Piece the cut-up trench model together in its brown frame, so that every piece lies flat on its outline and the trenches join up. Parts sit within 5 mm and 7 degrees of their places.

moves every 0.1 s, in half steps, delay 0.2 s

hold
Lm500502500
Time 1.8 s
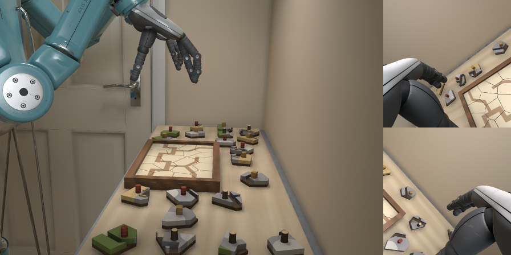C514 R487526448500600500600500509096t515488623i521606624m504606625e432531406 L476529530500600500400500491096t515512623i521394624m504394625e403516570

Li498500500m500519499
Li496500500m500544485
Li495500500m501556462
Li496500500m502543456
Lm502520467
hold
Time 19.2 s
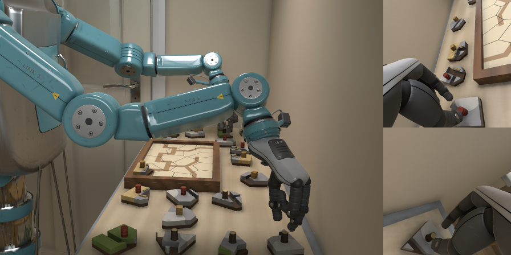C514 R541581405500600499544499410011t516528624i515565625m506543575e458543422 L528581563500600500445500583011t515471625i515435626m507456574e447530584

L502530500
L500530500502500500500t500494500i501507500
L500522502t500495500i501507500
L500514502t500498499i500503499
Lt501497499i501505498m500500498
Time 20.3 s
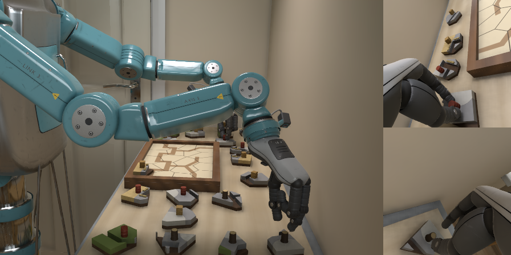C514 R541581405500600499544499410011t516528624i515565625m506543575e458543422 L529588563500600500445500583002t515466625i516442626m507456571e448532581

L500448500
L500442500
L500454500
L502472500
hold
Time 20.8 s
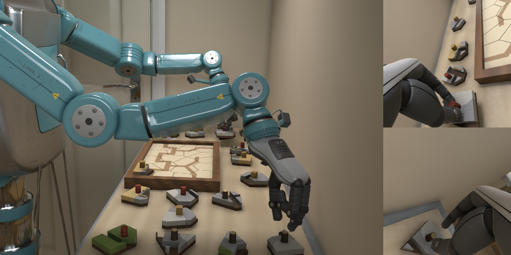C514 R541581405500600499544499410011t516528624i515565625m506543575e458543422 L529577563500600501445500583002t515466625i516442626m507456570e447529585

hold
L500500500
hold
L498498500
L495490494500498500500
L492482483500492500500
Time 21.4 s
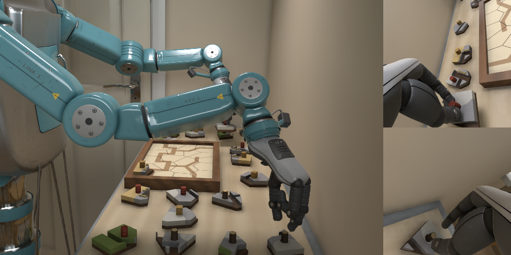C514 R541581405500600499544499410011t516528624i515565625m506543575e458543422 L529574563500600500445500583002t515466625i516442626m507456570e447528585

L479478460500480500500
L467478437500470500500e461520531
L456486418500462502500
L451494409498456500500
L449498403498452500500
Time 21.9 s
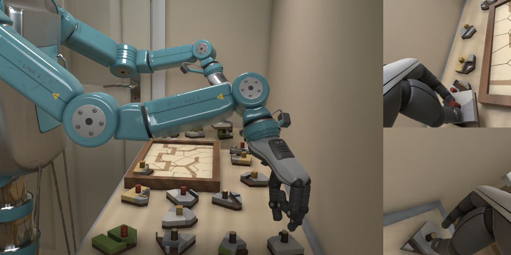C514 R541581405500600499544499410011t516528624i515565625m506543575e458543422 L522570551500600501429499570002t515466625i516442626m507456570e440532591

L449500403498452500500
L451500403498454500500
L451500405498454500500
L451500405498454500500
L451500405498452500500
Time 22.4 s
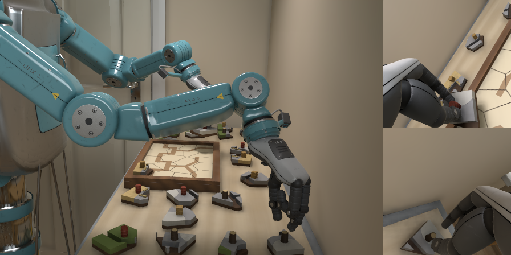C514 R541581405500600499544499410011t516528624i515565625m506543575e458543422 L508570526500600500406500535002t515466625i516442626m507456570e437542585

L451498405500452500500
L451498405500452500500
L451498405500454500500
L454500411500456500500
L467500437500468500500
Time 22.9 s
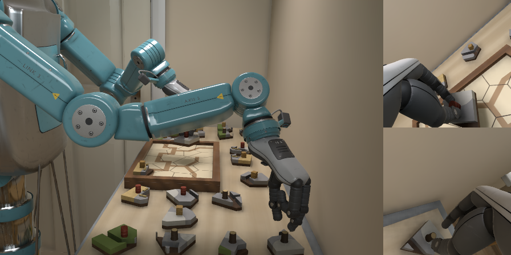C514 R541581405500600499544499410011t516528624i515565625m506543575e458543422 L495570500500600499400500492002t515466625i516442626m507456570e442551559

L482500466500484500500
L490502483500490500500
L490502483500492500500e504496479
R500500500 L490496469498496498500e525476489
L491488453496500496500e576418515
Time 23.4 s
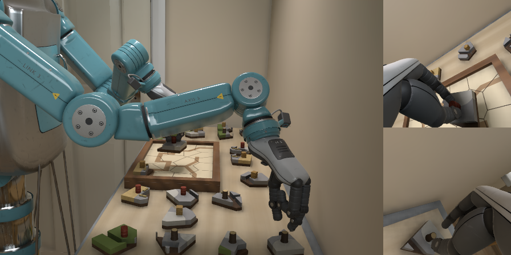C514 R541581405500600499544499410011t516528624i515565625m506543575e458543422 L489570490500600499404500474002t515466625i516442626m507456570e442552546

L489500477500492502500e609360538
L493510507503484506500e580380527
L493506507502484504500e534442500
L488508485500488502500e511480477
L482524470500486502500e508488461
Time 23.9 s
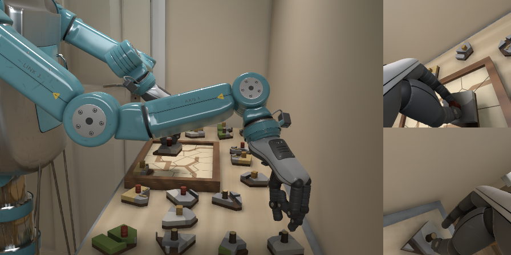C514 R541581405500600499544499410011t516528624i515565625m506543575e458543422 L487570485501600500406500466002t515466625i516442626m507456570e459530549

L486534469500486502500e506488461
L492530483500492500500e503492477
L498518496e501494494
Le502498502
L500502500
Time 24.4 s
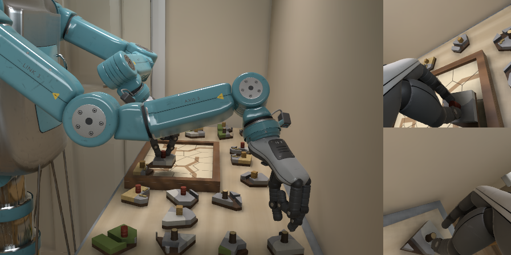C514 R541581405500600499544499410011t516528624i515565625m506543575e458543422 L484577480500600500409500458002t515466625i516442626m507456570e461527542

hold
hold
R500504500 L500504500498500500500
R502512500t499502500i500498500 L500510500
R502526500502500500500t500504500i501496500 L500520500
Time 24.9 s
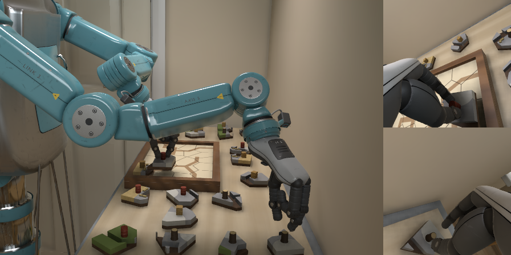C514 R541581405500600499544499410011t516528624i515565625m506543575e458543422 L484577480500600499409500458002t515466625i516442626m507456570e461528542

R502532502 L500526498500498500500
R500528502t500504500i500496500 L500520498
R502516500t500504500i500496500 L498510496
Ri500496500 L496504496
Rt500503500i501496500 L493502495
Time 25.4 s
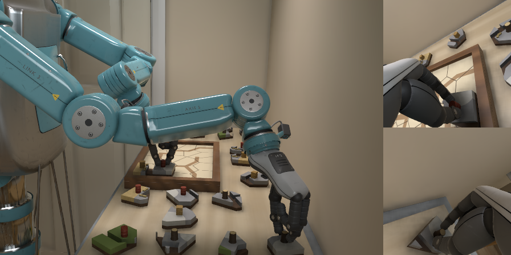C514 R542588405500600500544500410004t515533624i516560625m506543575e457544423 L484582479500600499410500457002t515466625i516442626m507456570e459530542

R500500500t500501500i500499500
R500498500t500502499i500498499m500500498 L498500498
R500486500t500504499i500496499m500500497
R500472500
R500452500m500500497
